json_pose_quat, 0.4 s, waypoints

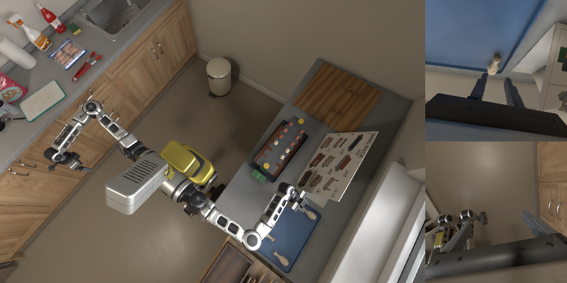R 308 -458 178, 0 0 -100, 0 -100 0, 110. L -285 666 84, -8 68 -72, -100 -2 8, 37. Base. Camera -27 381 1281, -20 -27 -94, -62 78 -9
{"right": {"position": [0.308, -0.458, 0.178], "rotation": [0.000, 1.000, 0.000, 0.000], "gripper": 0.110}, "left": {"position": [-0.285, 0.666, 0.084], "rotation": [0.231, -0.653, 0.660, 0.291], "gripper": 0.037}, "base": [0.000, 0.000, 0.000]}

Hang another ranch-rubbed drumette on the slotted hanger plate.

{"left": {"position": [-0.285, 0.676, 0.077], "rotation": [0.264, -0.670, 0.636, 0.278]}}
